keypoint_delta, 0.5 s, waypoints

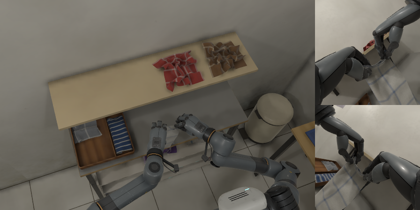R 124 1230 575, -52 75 41, -59 -66 46, 0, tips 15 39 125, 24 51 125, 6 52 126, -13 48 121. L 50 1230 551, 6 75 66, -7 66 -75, 0, tips 18 -41 122, 24 -57 123, 6 -58 124, -13 -54 121. Base. Camera 1501, 2 88 48, 100 -3 0

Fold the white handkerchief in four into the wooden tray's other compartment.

R496499498503503498497497502t504524491i499485494m500491495r500501500 L496500497500497503499502496t500498499i500502499m500501500r500500500 B500500500
